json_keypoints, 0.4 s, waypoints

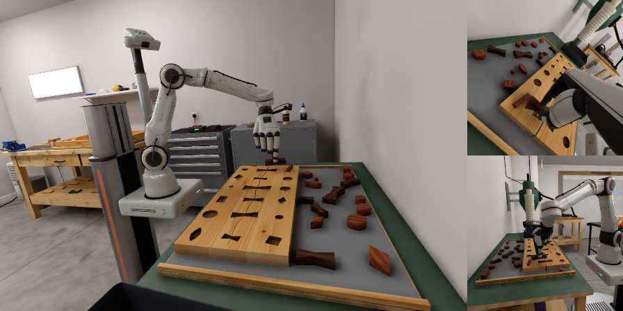R 583 92 92, 2 -3 -100, 19 -98 3, 3, tips 22 49 176, 23 82 178, 10 64 89, -15 61 79, -31 59 72. Base. Camera 727 -876 369, -31 92 -25, 95 29 -10
{"arm": {"points": [580.7, 95.7, 212.4, 580.9, 103.4, 92.1, 585.1, 81.2, 92.9], "thumb": [21.7, 49.0, 176.4], "index": [22.9, 81.7, 177.6], "middle": [9.6, 64.0, 89.2], "ring": [-14.7, 61.1, 79.2], "little": [-31.3, 59.4, 71.9]}, "base": [0.0, 0.0, 0.000]}

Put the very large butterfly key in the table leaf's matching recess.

{"arm": {"points": [544.8, 91.4, 196.5, 544.0, 98.1, 76.3, 543.7, 78.1, 76.9], "thumb": [23.3, 60.6, 173.3], "index": [24.5, 71.3, 174.1], "middle": [9.5, 64.2, 89.3], "ring": [-15.0, 61.6, 78.9], "little": [-30.3, 58.5, 72.7]}}
